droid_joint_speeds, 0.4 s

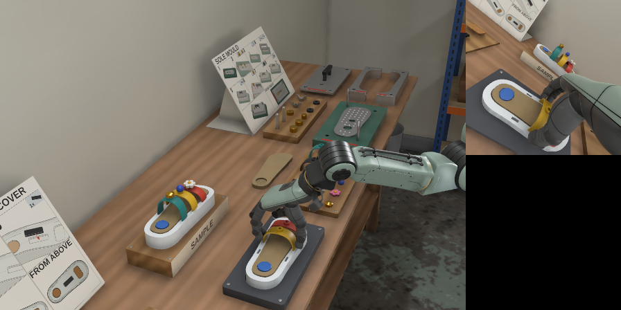R joints -56 18 93 -25 -82 40, 473 454 68, 1 0 -100, 97 22 1, 79, tips 20 5 148, 31 102 150, 8 103 150, -14 51 68. Torso joints 697. Base. Camera -125 1301 879, 57 -66 -49, -77 -64 -4

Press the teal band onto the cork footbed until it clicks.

[0.15, -0.02, 0.41, 0.09, -0.30, -0.28, 0.17, -0.002, -0.014, 0.000, -0.001, 0.027, 0.000, 0.000, 0.024, 0.000, 0.000, -0.002, 0.021, 0.000, 0.000, 0.000, 0.000]
